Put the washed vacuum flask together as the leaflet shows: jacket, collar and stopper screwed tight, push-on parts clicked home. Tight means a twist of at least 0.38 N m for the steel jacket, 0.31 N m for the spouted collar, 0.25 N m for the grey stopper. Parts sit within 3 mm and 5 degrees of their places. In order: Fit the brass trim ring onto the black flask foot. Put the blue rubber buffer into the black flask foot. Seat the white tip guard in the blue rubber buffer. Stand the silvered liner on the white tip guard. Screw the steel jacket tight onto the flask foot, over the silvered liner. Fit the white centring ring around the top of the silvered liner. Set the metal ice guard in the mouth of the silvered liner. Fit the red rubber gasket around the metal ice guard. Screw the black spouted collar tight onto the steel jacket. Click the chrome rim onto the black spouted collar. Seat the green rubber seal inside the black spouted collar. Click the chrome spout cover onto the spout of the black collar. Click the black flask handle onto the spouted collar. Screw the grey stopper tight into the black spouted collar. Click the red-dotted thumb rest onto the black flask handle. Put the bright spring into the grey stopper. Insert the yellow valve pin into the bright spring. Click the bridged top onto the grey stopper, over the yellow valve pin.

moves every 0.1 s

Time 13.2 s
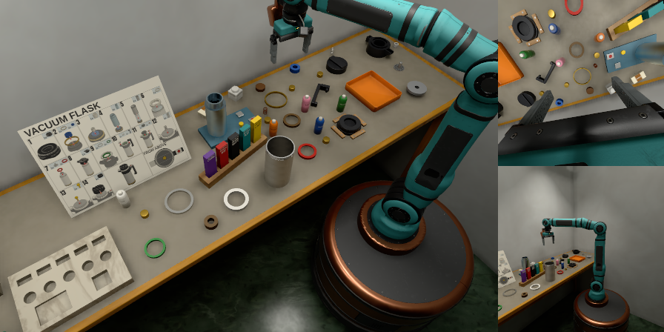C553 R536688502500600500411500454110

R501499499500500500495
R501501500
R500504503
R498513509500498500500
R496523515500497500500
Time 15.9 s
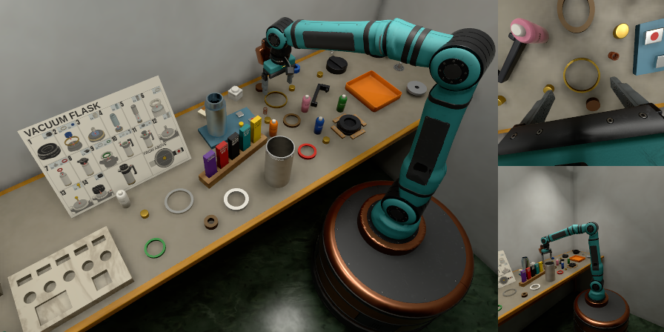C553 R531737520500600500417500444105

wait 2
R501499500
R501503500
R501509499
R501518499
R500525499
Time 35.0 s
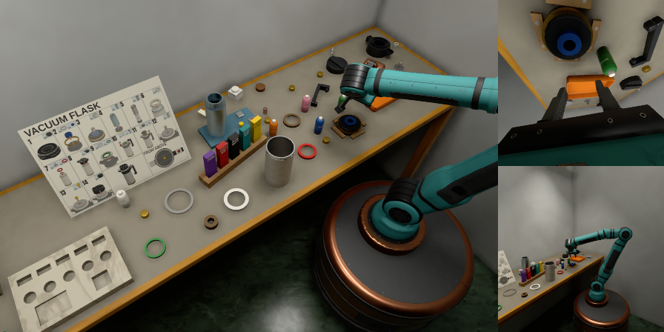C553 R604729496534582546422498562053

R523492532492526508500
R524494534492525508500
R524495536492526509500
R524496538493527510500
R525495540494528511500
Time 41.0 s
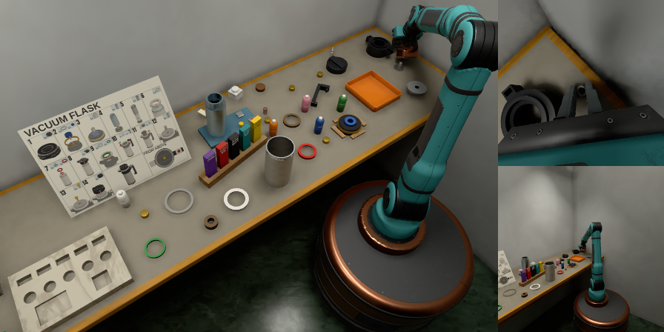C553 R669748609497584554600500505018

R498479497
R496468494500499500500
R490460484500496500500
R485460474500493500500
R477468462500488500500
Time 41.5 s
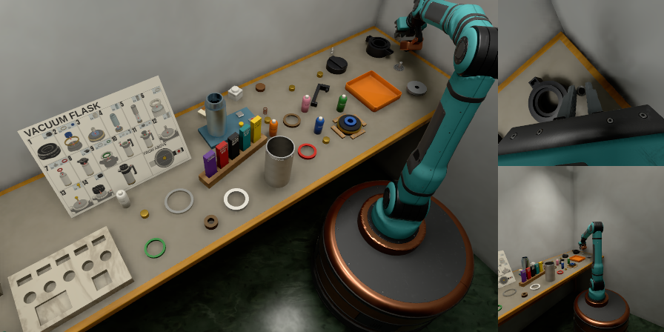C553 R666734603495584554600500510018

R471478453500484500500
R467489446500482500500
R465496444500482500500
R465500443500482501500
R465501442500482501500
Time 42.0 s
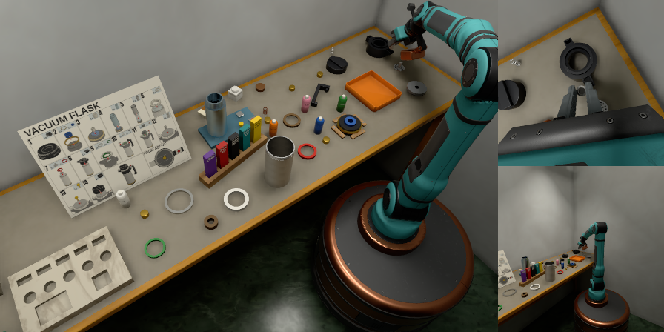C553 R651731579481584551593500536018

R465501442500482501500
R464500441500482500500
R464501441499482500500
R465501441499481500500
R465501441499481500500
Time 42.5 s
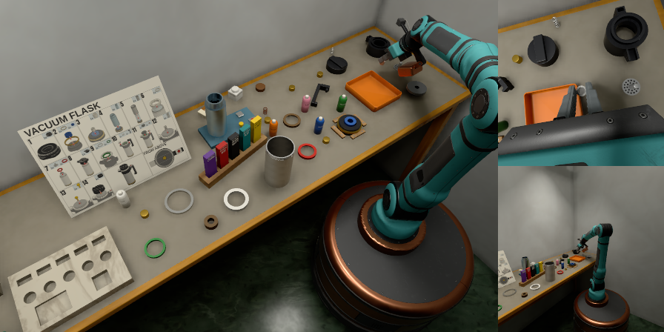C553 R636732554468584544580500560018

R466501441499482501500
R465501441499482501500
R466501441500482501500
R466501441500481500500
R466501441500482500500
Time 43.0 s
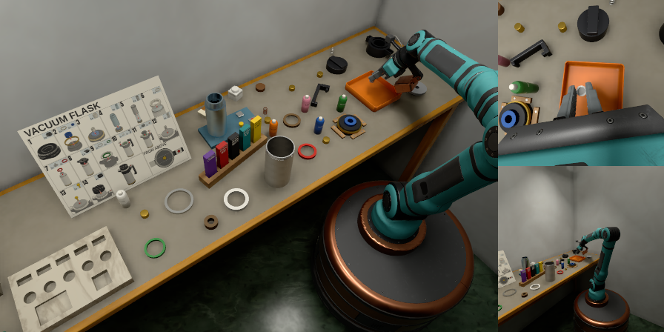C553 R620732528457584533561500579018

R466501441499482500500
R466501441499482500500
R467501441499481500500
R467501441499481501500
R467502442499482501500
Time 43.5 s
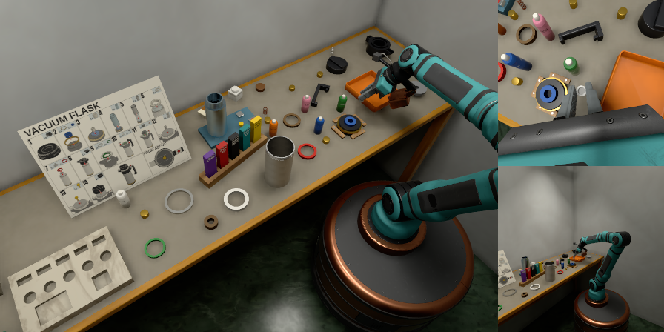C553 R607733505451584522540500592018

R469502444499483501500
R474505453500485500500
R480508464500488500500
R488509479
R494509490499497501500
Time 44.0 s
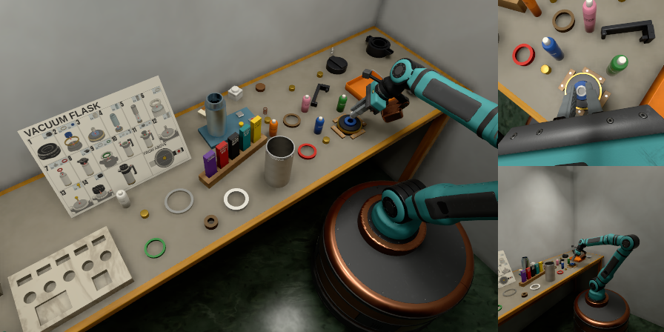C553 R596736485447584511520500598018

R498506497
hold
hold
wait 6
R501500501
hold
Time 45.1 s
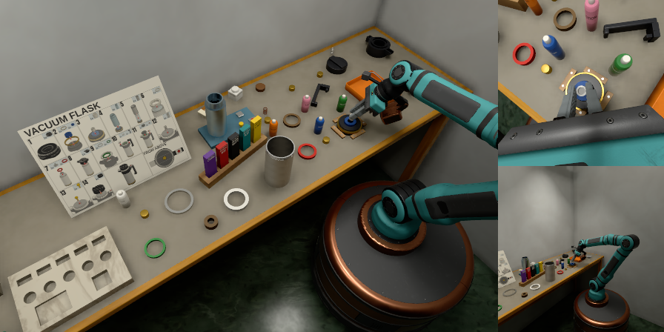C553 R595738485446584510520501598018

hold
R500500500
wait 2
R500500500
R500502500
R500504500
R500506500
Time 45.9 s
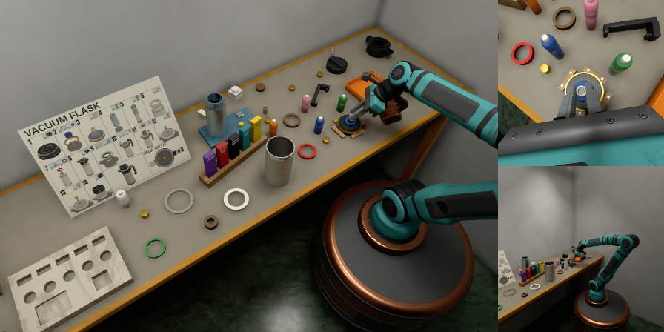C553 R595739485446584510520501598018

R500506500
R500506500
R500506500
R500506500
R500507500
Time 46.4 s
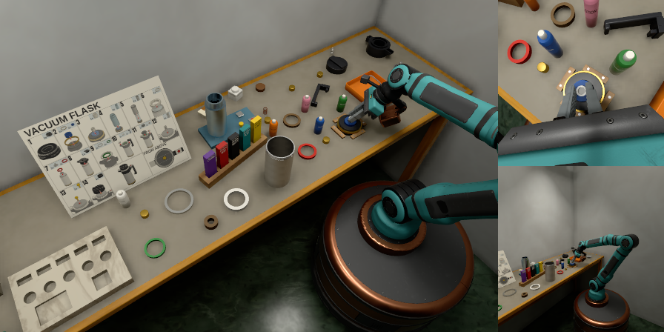C553 R595742485446584510520501598018

R500506500
R501505500
R501502500500500500511
hold
R500499500
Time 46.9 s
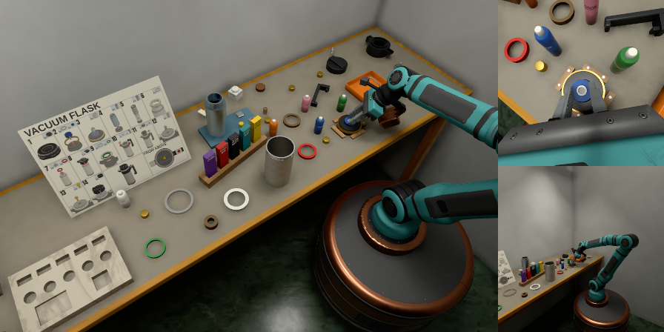C553 R596743485446584510520500598030

hold
hold
R500500500
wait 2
R500495500
R499490500500499499500
R494480499500496499500
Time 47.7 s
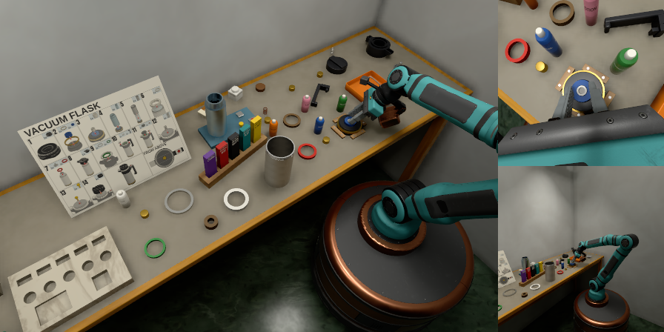C553 R595742485447584510520500598029

R486472498501491498500
R473465497502483497500
R461463495503476495500
R450466494503469494500
R444470493503465493540
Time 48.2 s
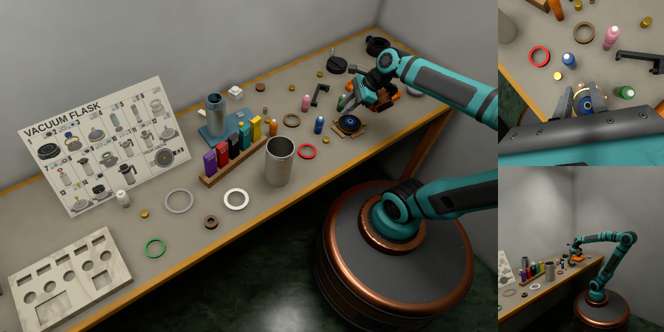C553 R583728483451587499493497600029

R440472492503462493540
R439473492503462493540
R439474492503462493521
R440475492503462493500
R440476492504461493500
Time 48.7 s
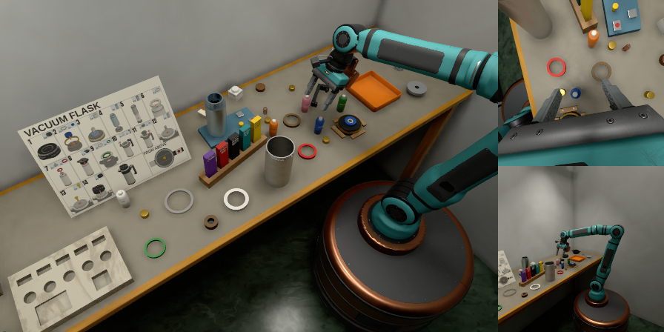C553 R557717480469593480439496579076

R439477493504461493500
R438479494505461494500
R437481495506461496500
R437483495507460499500
R436485495508459501500
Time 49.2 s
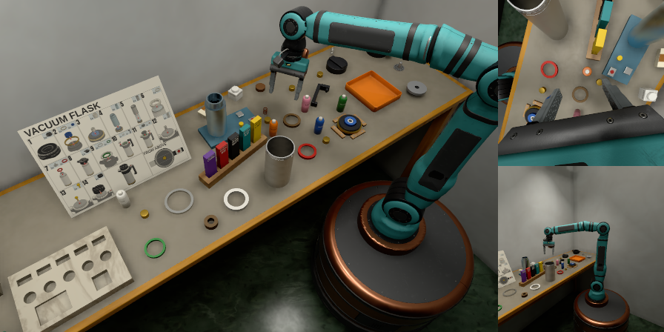C553 R529708478491597477405498530076

R436487496508459502500
R435489496509459503500
R435490497509459503500
R434491497509459503500
R435491497509460502500
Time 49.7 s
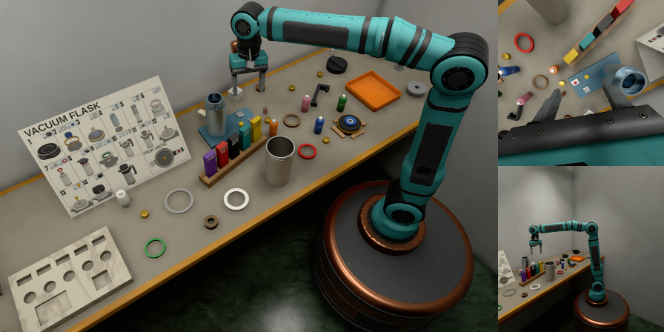C553 R499703477500599488406496466076

R437492497509462502500
R446495498508467502500
R457498498506474502500
R473502499503483502500
R486503500502491502500
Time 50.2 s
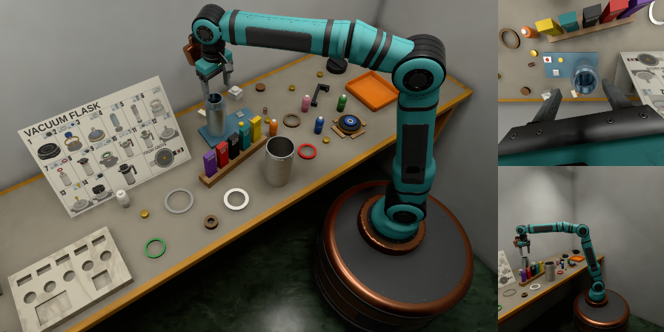C553 R476702476501600499432500427076

R496502500
hold
hold
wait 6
R502498499
hold
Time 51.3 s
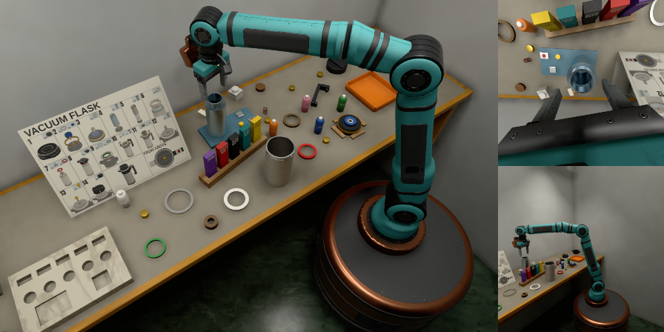C553 R475703476500600500434500425076

hold
R502502499
R501506498
R501512498
R501516498
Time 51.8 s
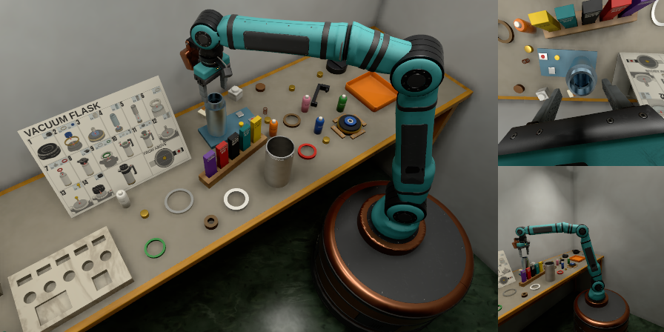C553 R475706475500600500434500425076

R501519499
R501518499
R501515499
R501511499
R502505500
